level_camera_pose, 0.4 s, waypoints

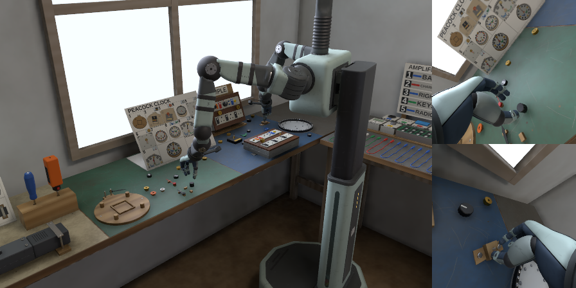R 273 768 2119, -1 100 0, 30 0 95, 9, tips 13 24 104, 13 55 105, 5 37 63, -8 34 56. L -121 746 1398, 0 100 0, 67 0 -74, 32, tips 13 -17 105, 20 -62 106, 5 -62 105, -8 -34 55. Base. Camera 800, -1 40 92, 100 2 0
R568692780499600500530500595009t500500500i500500500m500500500r500500500 L470686600500600500567500426032t500500500i500500500m500500500r500500500 B500500500

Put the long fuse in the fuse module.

R568693780499600500530500595006t500504500i500497500 L470686599500600500567500426032t499500500
